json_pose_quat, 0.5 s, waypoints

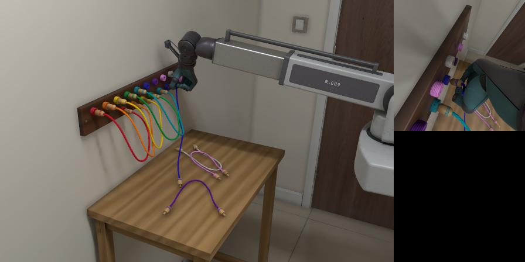R 830 -43 268, 45 26 -85, -10 -93 -34, 0, tips 17 37 103, 20 53 102, 6 36 85, -9 32 77, -18 32 69. Base. Camera 149 1295 784, 36 -83 -42, -91 -40 1
{"arm": {"position": [0.830, -0.043, 0.268], "rotation": [0.159, -0.958, 0.091, -0.222], "gripper": 0.000, "thumb": [0.017, 0.037, 0.103], "index": [0.020, 0.053, 0.102], "middle": [0.006, 0.036, 0.085], "ring": [-0.009, 0.032, 0.077], "little": [-0.018, 0.032, 0.069]}, "base": [0.000, 0.000, 0.000]}

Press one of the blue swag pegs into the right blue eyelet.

{"arm": {"position": [0.817, -0.042, 0.268], "thumb": [0.017, 0.041, 0.102], "index": [0.020, 0.050, 0.101], "middle": [0.007, 0.034, 0.078], "ring": [-0.009, 0.030, 0.070], "little": [-0.017, 0.031, 0.063]}}
